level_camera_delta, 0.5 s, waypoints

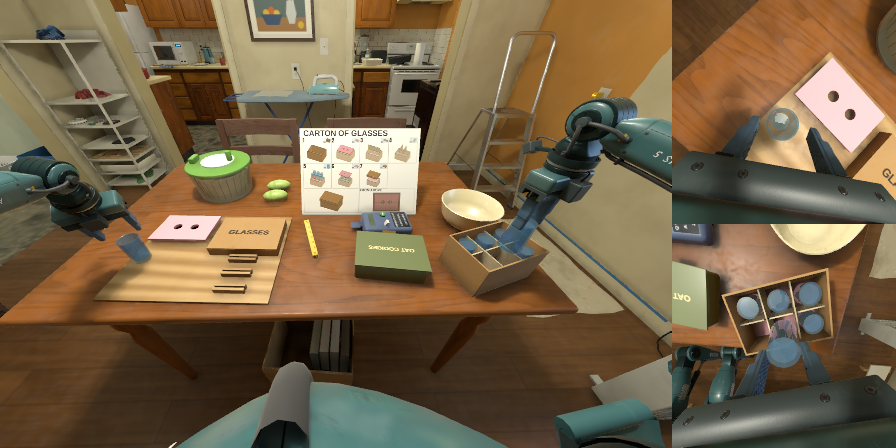R 424 311 383, 0 100 -1, 94 0 33, 43. L -564 386 435, -20 92 33, 84 0 54, 66. Base. Head -9 40. Camera 1270, 0 64 77, 100 0 0

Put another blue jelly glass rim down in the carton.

R503541496499501500490 L494537509
